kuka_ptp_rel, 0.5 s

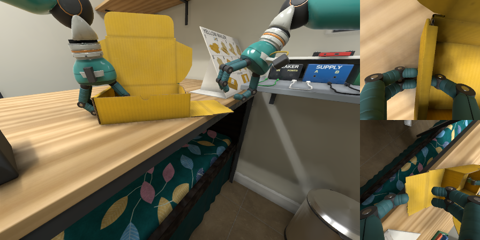R joints 70 68 -38 95 -78 75 119, 541 -199 889, 8 53 -84, -15 84 52, 40, tips 0 -29 129, 12 28 131, -12 28 130. L joints 111 59 -93 97 -90 66 -20, 559 150 843, 15 -4 -99, 12 -99 6, 6, tips 0 12 125, 12 -11 127, -12 -12 127. Torso joints 416. Base. Head -7 25. Camera 192 -11 979, 90 -11 -42, -12 -99 0

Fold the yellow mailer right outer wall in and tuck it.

R: PTP_REL {A1 -0.74, A2 0.07, A3 0.12, A4 -0.93, A5 0.70, A6 -0.14, A7 -1.45}
R: GRIP(40.4)
L: GRIP(3.0)
